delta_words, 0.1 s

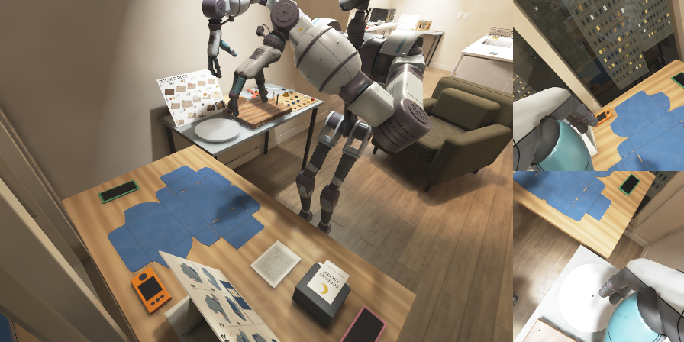R -147 350 1354, 43 80 42, -56 61 -57, 119, tips 21 -13 152, 30 129 154, 6 130 154. L -11 306 744, 0 100 0, 70 0 71, 119, tips 22 13 152, 30 -129 154, 6 -130 154. Base. Camera 751, 2 62 79, 100 -4 0

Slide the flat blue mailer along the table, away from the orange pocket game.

R left 31 down 53 near 26 tipnear 10 cw 2 tipleft 4 close 12t500509501i500491501m500491500 L left 19 down 37 near 21 tipaway 2 tipleft 1 close 13t500491501i500509501m500510500
